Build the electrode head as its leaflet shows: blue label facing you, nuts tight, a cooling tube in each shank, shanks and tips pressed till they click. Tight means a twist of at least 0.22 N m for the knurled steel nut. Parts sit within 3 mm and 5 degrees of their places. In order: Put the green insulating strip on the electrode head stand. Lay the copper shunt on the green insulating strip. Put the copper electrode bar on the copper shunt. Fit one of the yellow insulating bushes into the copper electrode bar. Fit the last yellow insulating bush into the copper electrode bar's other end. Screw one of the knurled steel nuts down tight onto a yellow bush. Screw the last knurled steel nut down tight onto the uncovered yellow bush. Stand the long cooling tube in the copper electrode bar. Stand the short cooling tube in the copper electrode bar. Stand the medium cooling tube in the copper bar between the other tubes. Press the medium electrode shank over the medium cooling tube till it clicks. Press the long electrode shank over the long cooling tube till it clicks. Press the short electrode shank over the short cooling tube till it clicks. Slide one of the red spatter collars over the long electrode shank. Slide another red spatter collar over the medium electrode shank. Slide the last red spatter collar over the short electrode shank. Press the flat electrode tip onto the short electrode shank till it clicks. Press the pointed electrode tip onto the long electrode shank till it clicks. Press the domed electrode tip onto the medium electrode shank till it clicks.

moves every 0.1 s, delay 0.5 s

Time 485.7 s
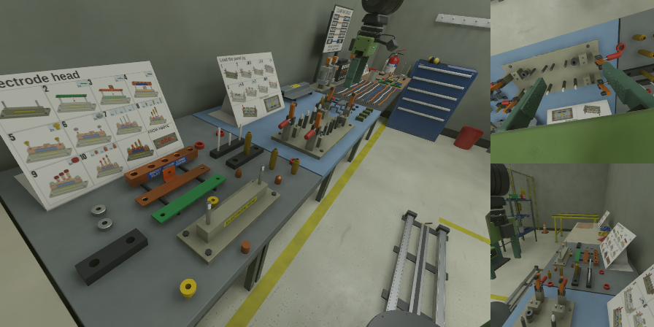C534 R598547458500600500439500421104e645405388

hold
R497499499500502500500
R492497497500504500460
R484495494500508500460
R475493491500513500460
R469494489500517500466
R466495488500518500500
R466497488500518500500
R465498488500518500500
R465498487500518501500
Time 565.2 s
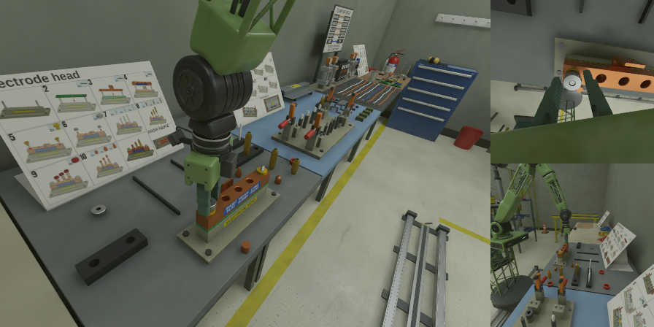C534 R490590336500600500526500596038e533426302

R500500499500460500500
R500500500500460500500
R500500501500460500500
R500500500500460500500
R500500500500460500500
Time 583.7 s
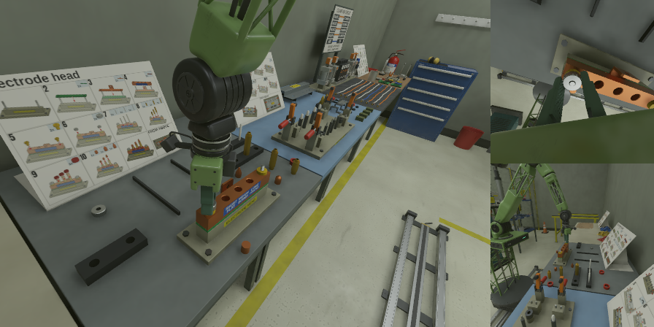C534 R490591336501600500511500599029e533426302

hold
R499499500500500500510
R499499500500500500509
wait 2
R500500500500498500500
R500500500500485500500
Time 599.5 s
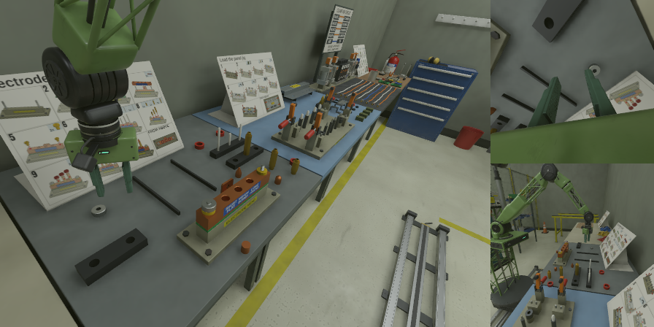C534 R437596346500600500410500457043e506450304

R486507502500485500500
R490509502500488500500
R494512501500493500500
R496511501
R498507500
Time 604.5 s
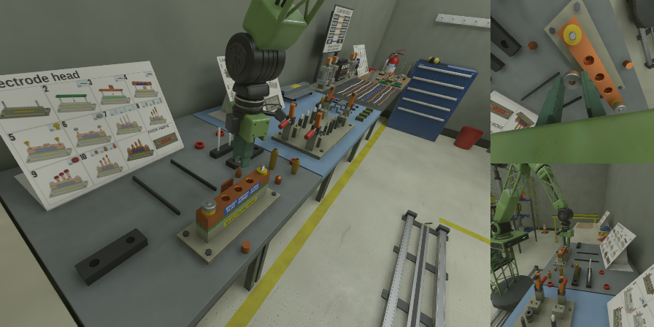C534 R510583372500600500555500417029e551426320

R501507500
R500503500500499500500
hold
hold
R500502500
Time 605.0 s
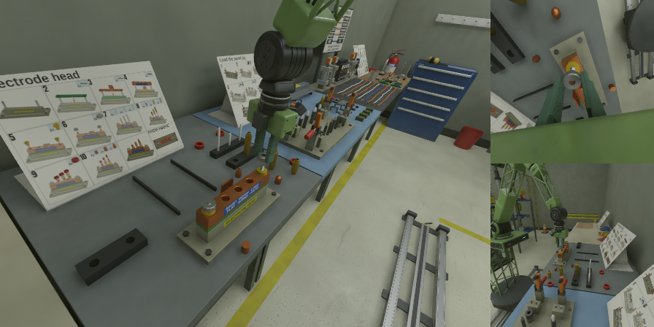C534 R519584375500600500567500425029e557425322

R500504500
R500506500
R500506500
R500505500
R500505500
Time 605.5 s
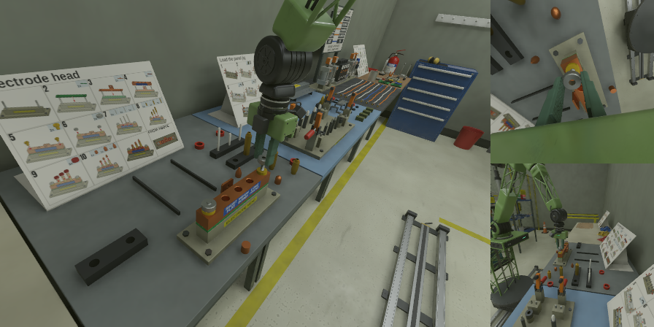C534 R519585375500600500567500426029e556425323

R500506500
R500506500
hold
hold
hold
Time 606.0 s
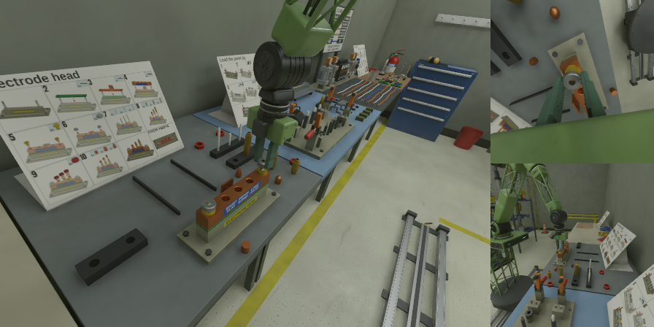C534 R520588375500600500567500426029e555427325

R499500500500518500500
R499500500500535500500
R499500500500541500500
R499500500500542500500
R499500500500542500500
R499500500500542500500
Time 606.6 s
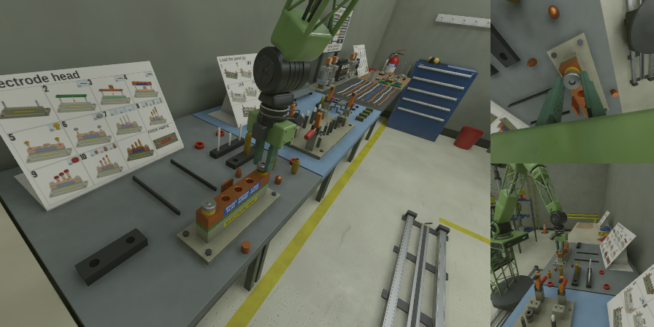C534 R520589375500600500565500424029e555428325

R499500500500542500500
R499500500500542500500
R499500500500542500500
R499500500500543500500
R499500500500543500500
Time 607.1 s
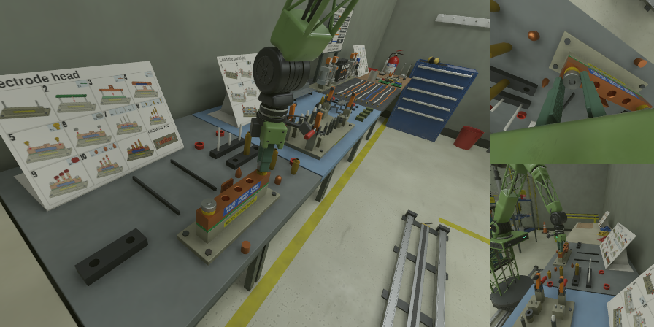C534 R520589375500600500503500400029e555428325

R499500499500542500500
R499500499500542500500
R499500499500542501500
R499500499500542500500
R499500499500542500500
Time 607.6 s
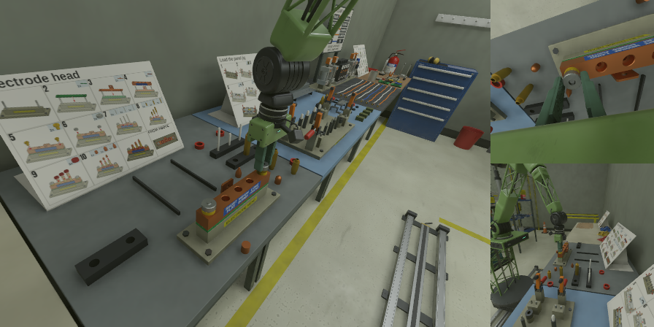C534 R520589375500600500432500427029e555428325

R499500499500542501500
R499500499500542501500
R499500499500542500500
R498500499500542500500
R498500499500542501500
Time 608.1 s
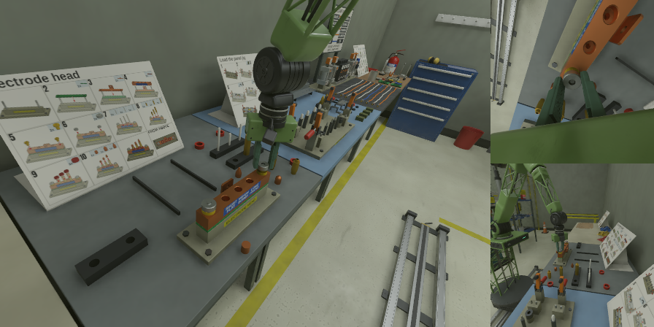C534 R520589375500600500400500496029e555428325

R498500499500542501500
R498500500500542501500
R498500500500542501500
R498500500500543501500
R498500500500543500500
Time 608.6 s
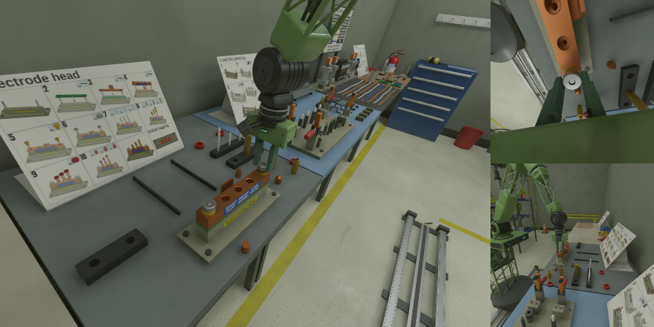C534 R520589375501600500431500572029e555428325

R498500500500542500500
R498500500501542501500
R498500500501534501500
R498500500500518500500
R498500500500506500500
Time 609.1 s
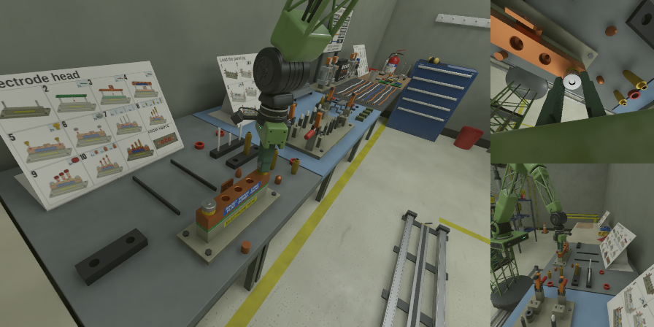C534 R520589375500600500502500600029e555428325

hold
hold
R500500500500500500500
hold
hold
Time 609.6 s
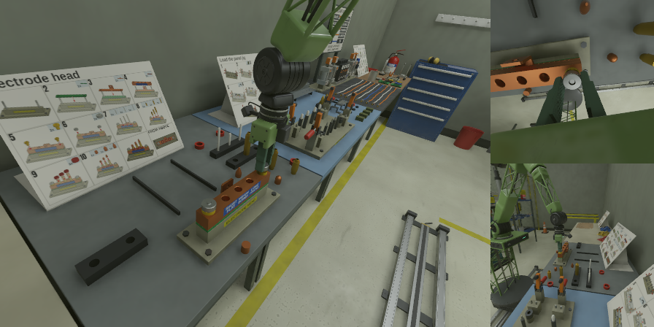C534 R520589375500600500553500585029e555428325

hold
R500500500500500500510
R500500500500500500509
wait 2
R499500500500495500500
R499500500500481501500
R499500500500469501500
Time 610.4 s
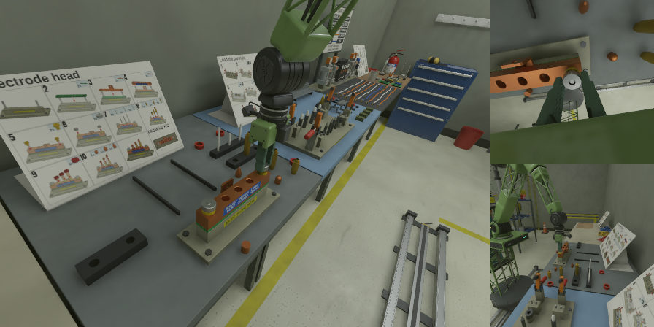C534 R520589375501600500554500584037e555428325

R499500500500463500500
R499500500500461500500
R500501500500460500500
R500500500500460500500
R500500500500460500500
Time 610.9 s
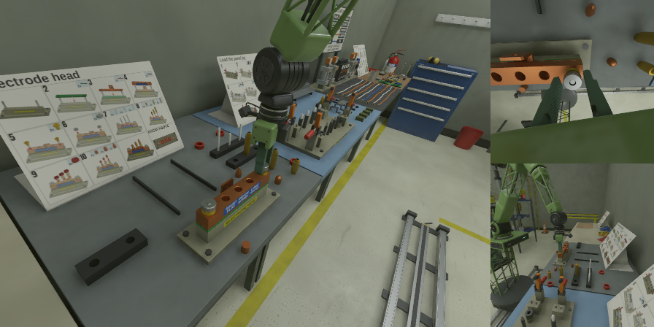C534 R520589375500600500531500595038e555428325

R500500500500460500500
R500500500500459500500
R500500500500459500500
R500500500500460500500
R500500500500460500500
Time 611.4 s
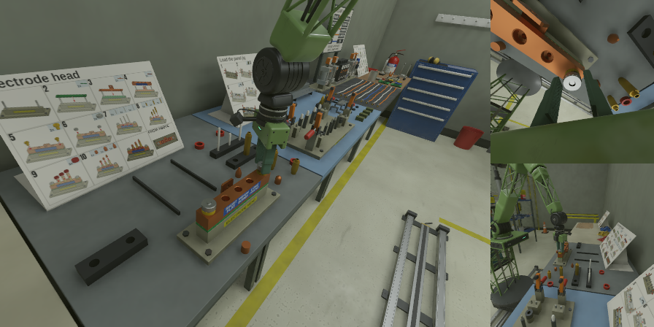C534 R519590375500600500458500591038e554428325

R500500500500460500500
R500500500500460500500
R500500500500460500500
R500500500500460500500
R500500500500460500500
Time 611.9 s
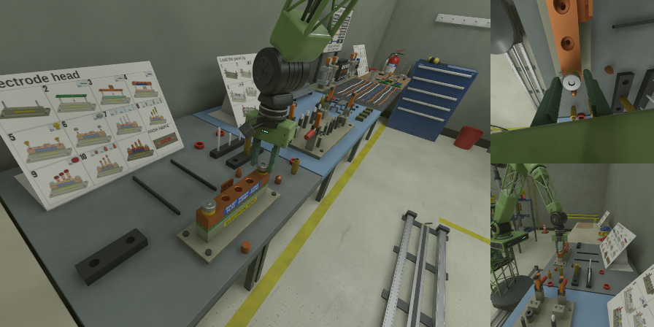C534 R520590375500600500410500544038e554428325

R500500500500460500500
R500500500500459500500
R500500500500459500500
R500500500500460500500
R500500500500460500500
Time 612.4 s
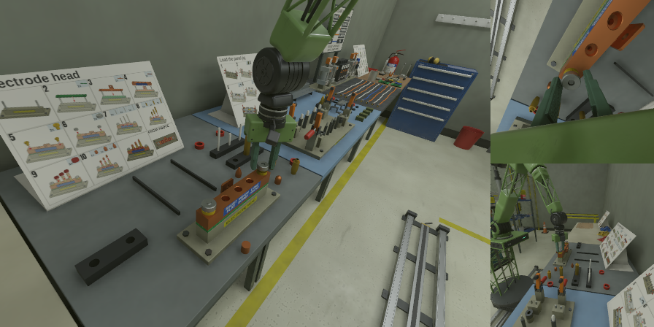C534 R520590375500600500407500464038e554428325

R500500500500460500500
R500500500500460500500
R500500500500460500500
R500500500500460500500
R500500500500460500500
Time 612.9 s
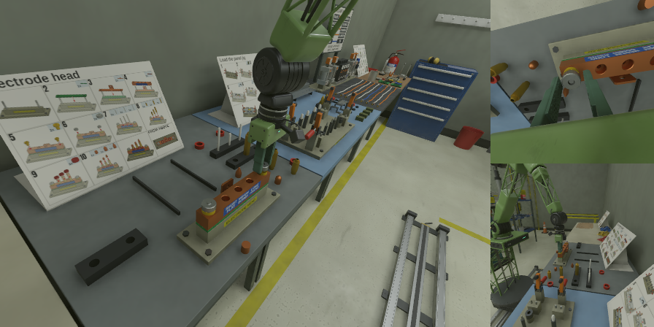C534 R519590375500600500450500413038e554428325

R500500500500459500500
R500500500500459500500
R500500500501460500500
R500500500500460500500
R500500499500460500500
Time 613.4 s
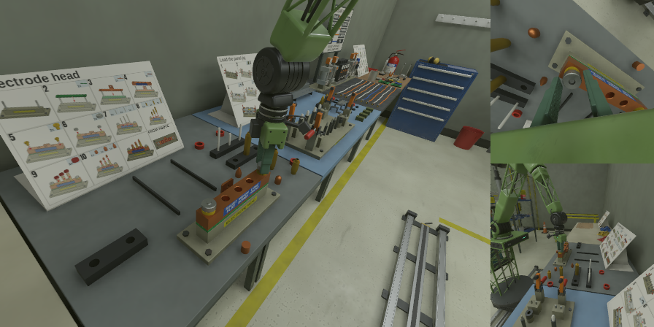C534 R519590375500600500523500403038e555428325

R500500500500460500500
R500500500500460500500
R500500500500460500500
R500500500500460500500
R500500500500470500500
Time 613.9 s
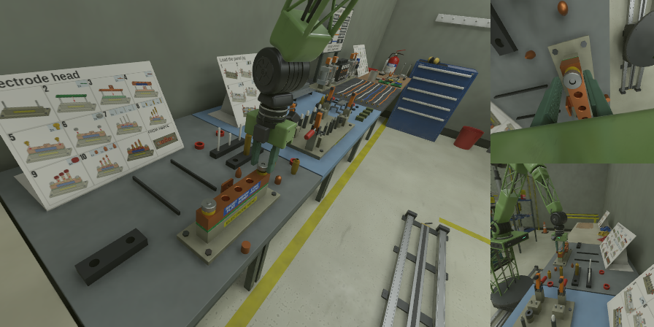C534 R519589375500600500584500445038e554428325

R500500500500486500500
hold
R500500500500500500462
hold
hold
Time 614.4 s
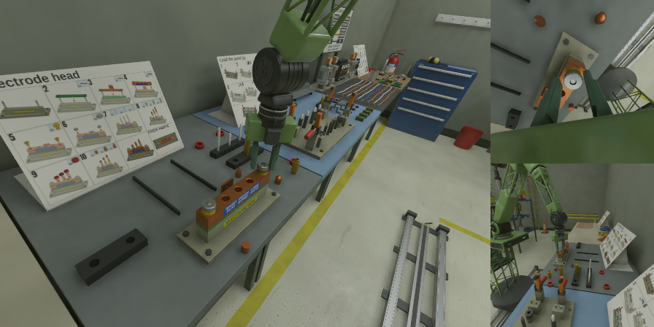C534 R520589375500600500598500519038e554428325

hold
hold
hold
hold
hold
hold
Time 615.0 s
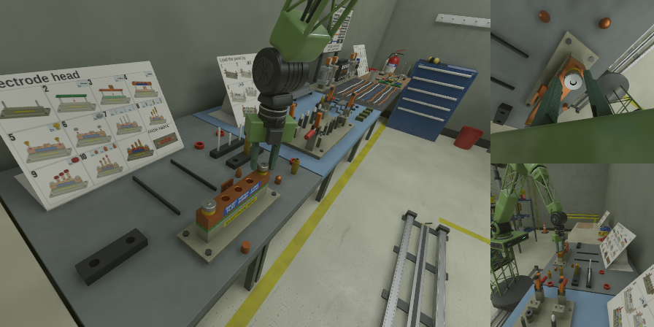C534 R519590375500600500598500522037e554428325

R499499500500511500500
R499499500500528500500
R499499500500539500500
R498499500500542500500
R498499500500542500500
R499499500500542500500
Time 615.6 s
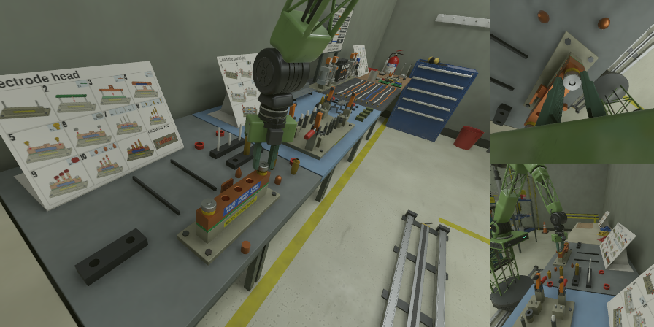C534 R520590375500600500598500520029e554428326

R499499500500543500500
R499499500500543500500
R498499500500542500500
R498499500500542500500
R498499500500543500500
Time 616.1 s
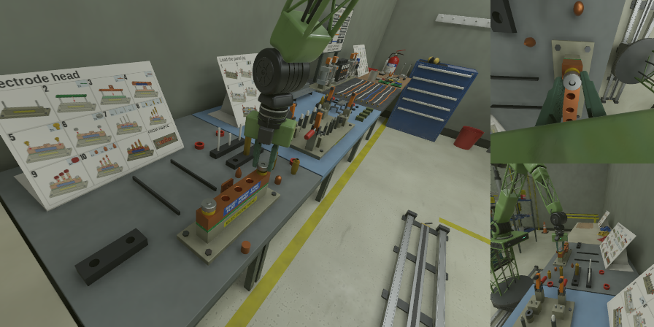C534 R520590375500600500591500458029e554428326

R499499500500543500500
R499499500500542500500
R498499500500542501500
R498499500501543501500
R499499500500543500500
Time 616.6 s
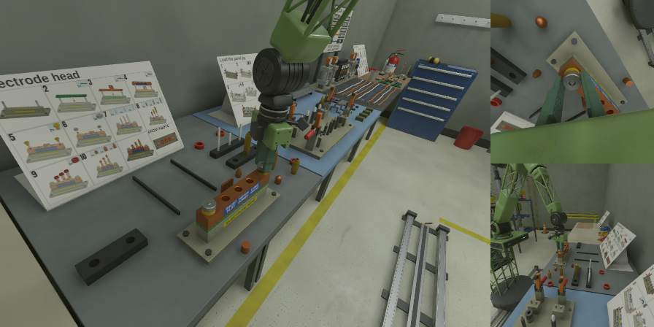C534 R520590375500600500527500404029e554428326

R499499500500542500500
R499499500500542500500
R498499499500543500500
R498499499500543500500
R499499500500542500500
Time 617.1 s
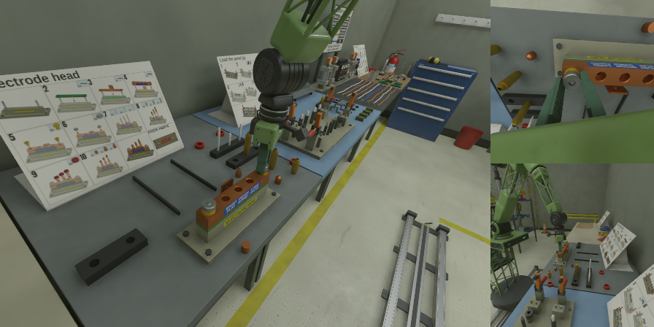C534 R520590375500600500451500413029e554428326

R499499500500542500500
R499499500501543500500
R498499499501543500500
R498499499500543500500
R498499499500542501500
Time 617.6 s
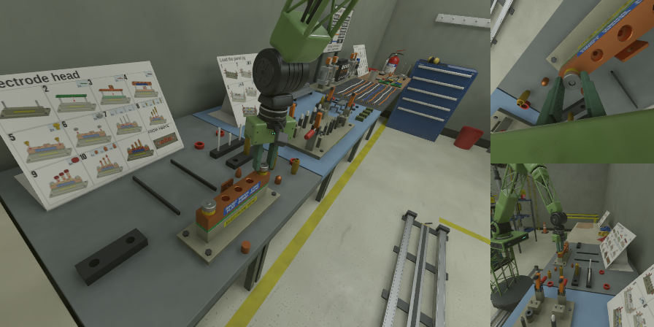C534 R520590375500600500404500472029e554428326

R499499500500542501500
R499499500500542501500
R498499499500543501500
R498499499500543500500
R498499499500542500500
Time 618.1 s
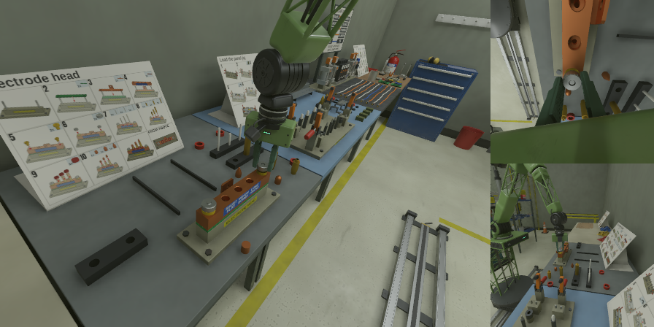C534 R520590375501600500409500542029e554428326

R498499500500542501500
R498499500500543501500
R498499500500543501500
R498499500500542501500
R498499500500531500500
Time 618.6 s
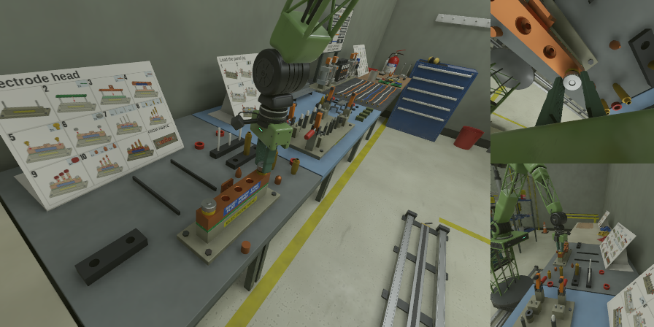C534 R520590375501600500472500596029e554428326

R498499500500515500500
hold
hold
R500500500500500500500
hold
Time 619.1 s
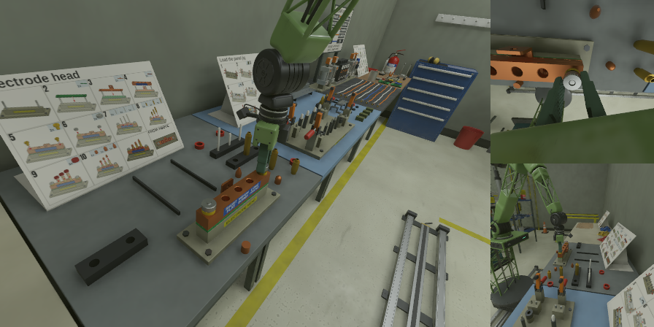C534 R520590375500600500546500589029e554428326

hold
hold
R500500500500500500510
R500500500500500500509
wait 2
R500500500500498500500
R499500500500485501500
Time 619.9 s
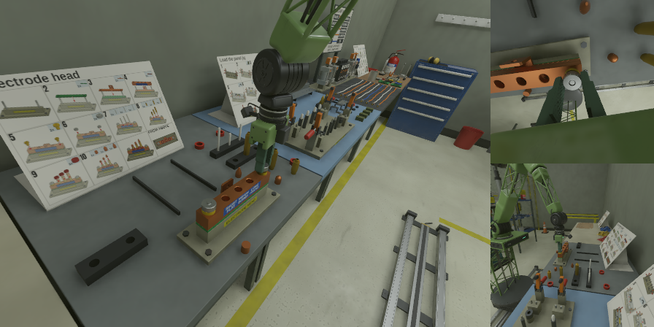C534 R520590375501600500552500585029e554428326

R499499500500471501500
R499499500500463500500
R499500500500460500500
R499500500500460500500
R500500500500460500500
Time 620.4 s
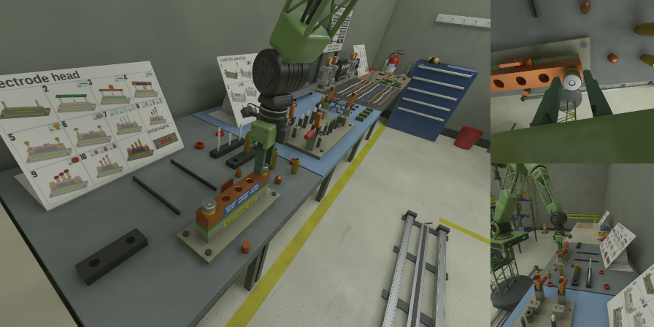C534 R520590375501600500549500587038e554428326

R500500499500460500500
R500500500500460500500
R500500500500460500500
R500500500500460500500
R500500500500460500500
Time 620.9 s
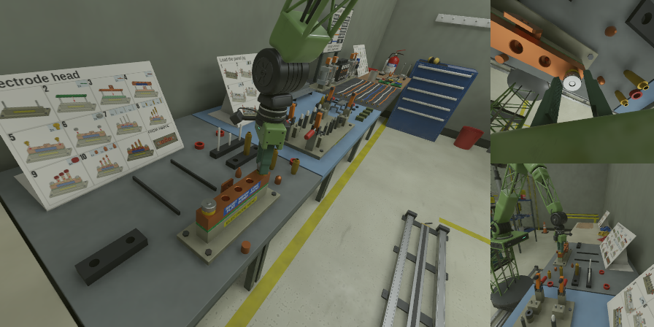C534 R519590375500600500474500596038e554428326

R500500500500459500500
R500500500500459500500
R500500500500460500500
R500500500500460500500
R500500500500460500500
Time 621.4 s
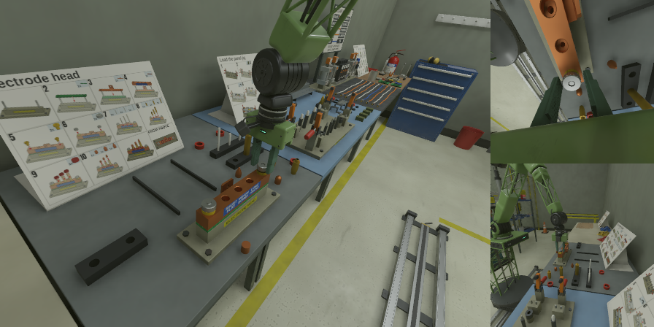C534 R519590375500600500419500559038e554428326

R500500500500460500500
R500500500500460500500
R500500500500460500500
R500500500500460500500
R500500500500460500500
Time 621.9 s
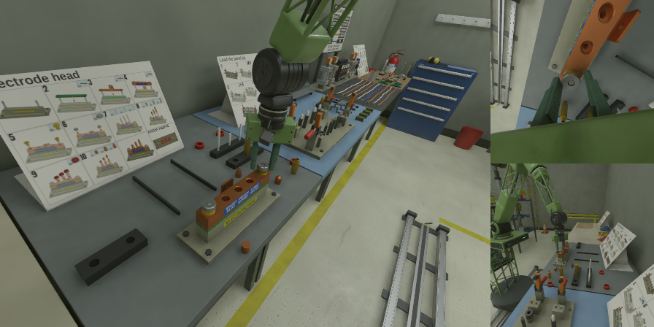C534 R519590375500600500401500487038e554428326

R500500500500459500500
R500500500500459500500
R500500500500460500500
R500500500500460500500
R500500500500460500500
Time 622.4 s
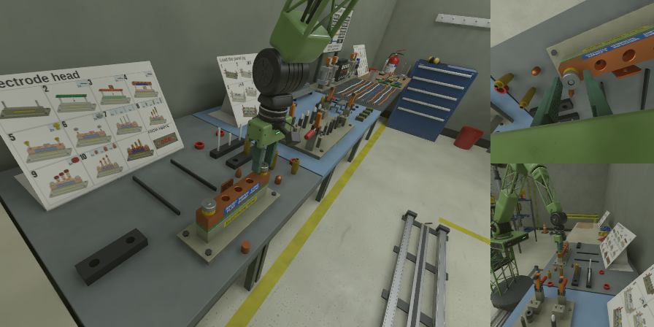C534 R519590375500600500436500423038e554428326

R500500500500460500500
R500500500500460500500
R500500500500460500500
R500500500501460500500
R500500500501459500500
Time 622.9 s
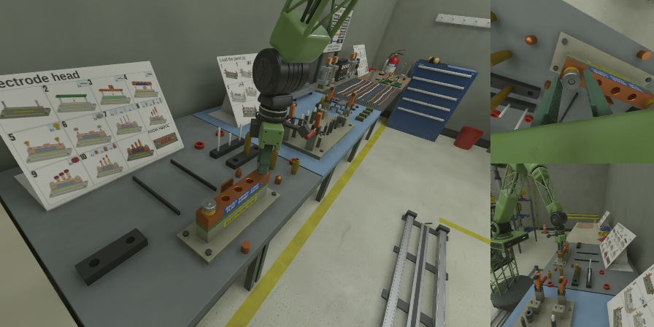C534 R519590375500600500507500400038e554428326

R500500500500459500500
R500500500500460500500
R500500500500460500500
R500500500500460500500
R500500500500460500500
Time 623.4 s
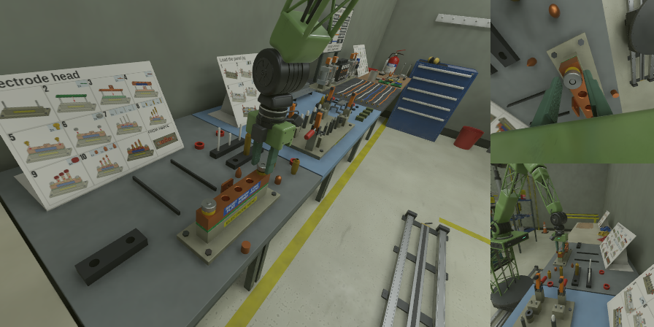C534 R519590375500600500573500432038e554428326

R500500500500467500500
R500500500500483500500
R500500500
hold
R500500500500500500462
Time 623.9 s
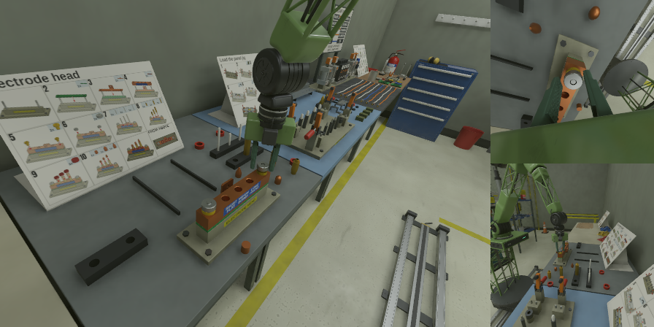C534 R519590375500600500600500501038e554428326

R500500500
hold
hold
hold
hold
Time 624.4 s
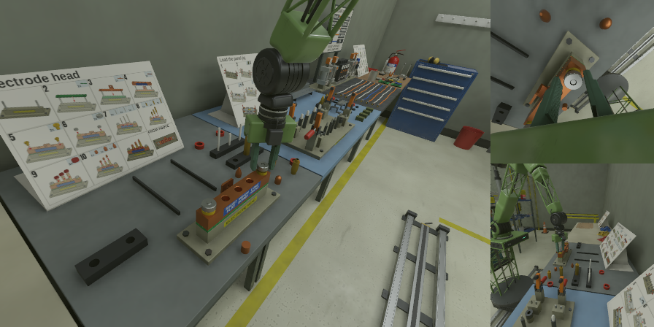C534 R519590375500600500597500523038e554428326

R499499500500508500500
R499499500500524500500
R499499500500536500500
R498499499500540500500
R498499499500541500500
R498499500500541500500
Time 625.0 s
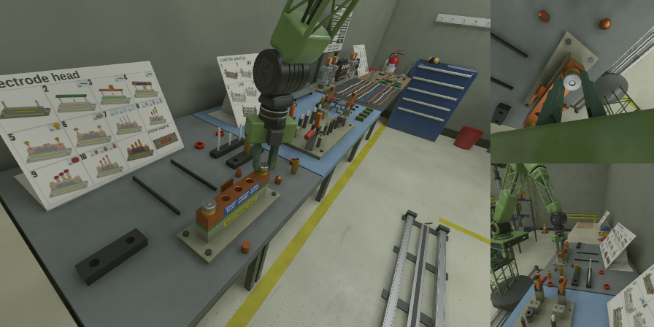C534 R520590375500600500597500522029e554428326

R499499500500541500500
R499499500500541500500
R498499499500541500500
R498499499500542500500
R498499499500542500500
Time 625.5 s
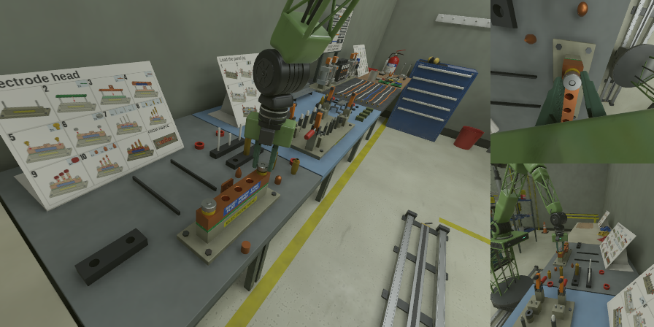C534 R520590375500600500594500465029e554428326

R498499500500541501500
R498499500500541501500
R498499500500541501500
R498499499500541500500
R498499499500541500500
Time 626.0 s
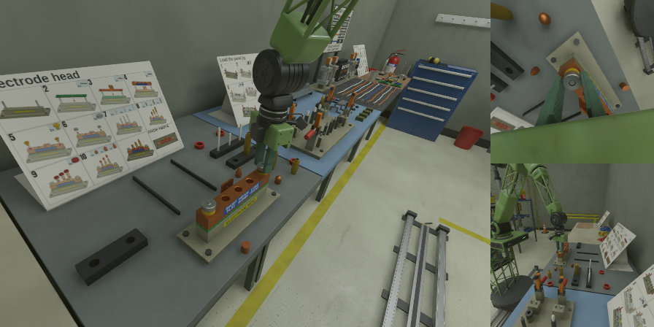C534 R520590375501600500536500407029e554428326

R498499500500541501500
R498499500500541501500
R498499500500541501500
R498499499500541501500
R498499499500541500500
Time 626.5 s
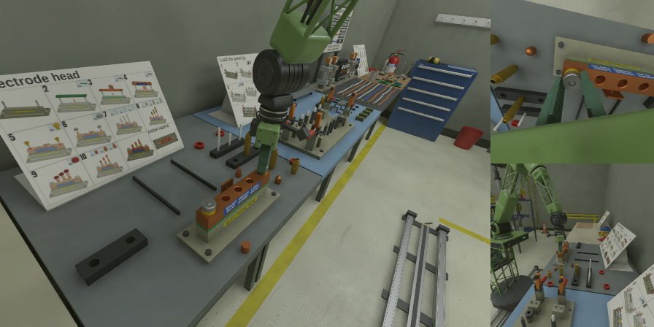C534 R520590375501600500463500407029e554428326

R498499499500541500500
R498499500500541501500
R498499500500541501500
R498499500501541500500
R498499499501542500500
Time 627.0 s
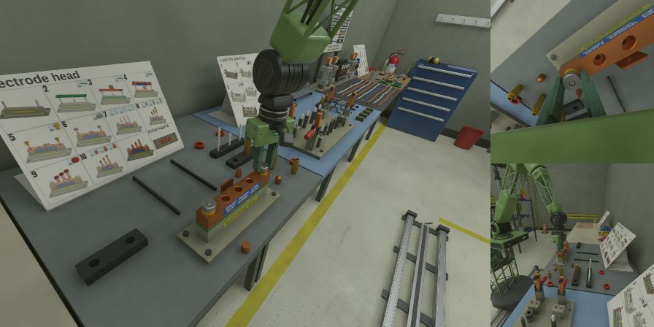C534 R520590375500600500413500451029e554428326

R498499499500542501500
R498499499500541501500
R498499500500541501500
R498499500500541501500
R498499500500541501500
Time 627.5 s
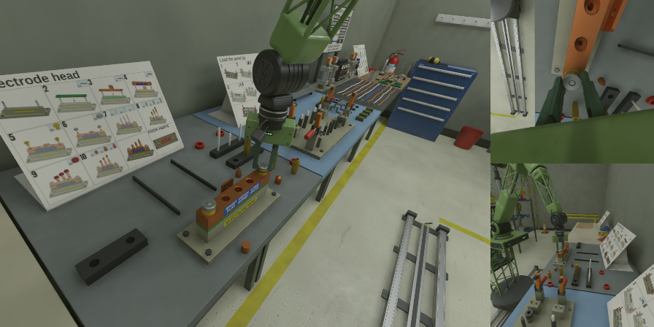C534 R520590375501600500403501524029e554428326

R498499499500541501500
R498499499500541501500
R498499500500541500500
R498499500500541500500
R498499500500541501500
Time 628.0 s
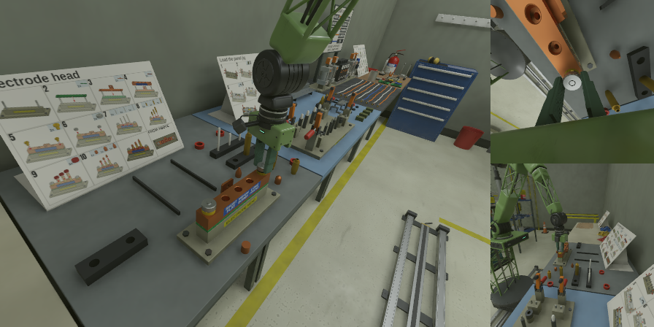C534 R520590375501600500452500588029e554428326

R498499500501539501500
R498499500501525500500
R498499499500509500500
hold
hold
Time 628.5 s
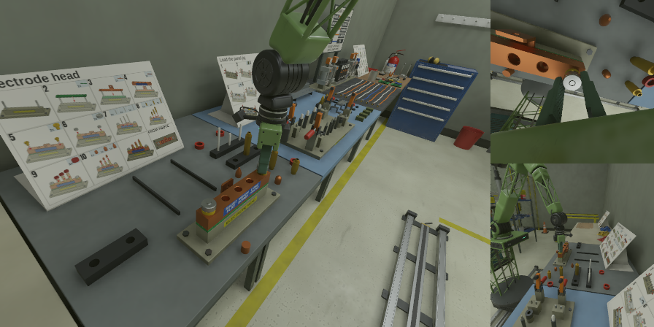C534 R520590375501600500518500598029e554428326

R500500500500500500500
hold
hold
hold
R500500500
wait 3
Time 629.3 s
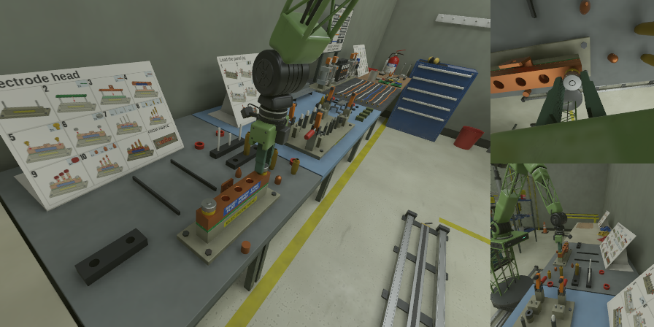C534 R520590375501600500552500585029e554428326

R500500500500500500510
R500500500500500500509
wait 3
R500500500500490500500
R499499500500475501500
R499499500500465501500
R499499500500461500500
R499500500500460500500
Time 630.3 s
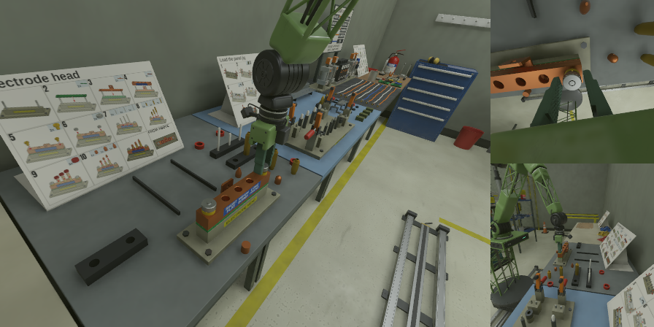C534 R520590375501600500552500585038e554428326

R500500499500460500500
R501500500500460500500
R500500500500459500500
R500500500500459500500
R500500500500460500500
